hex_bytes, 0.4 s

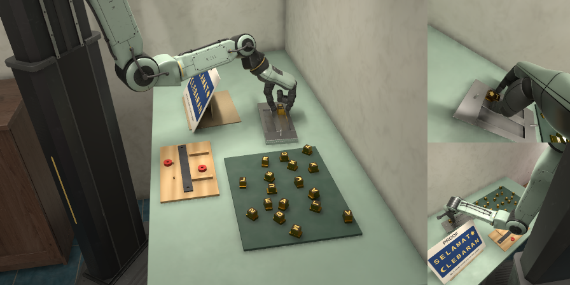R 171 718 1242, 0 100 0, 100 0 -6, 15, tips 19 32 149, 21 80 151, 8 52 81, -13 49 74. Base. Camera 757, -5 56 83, 100 8 0

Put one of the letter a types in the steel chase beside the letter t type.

80280179B800800800E0B8008008008067F17F380181283E8017FE830800800800
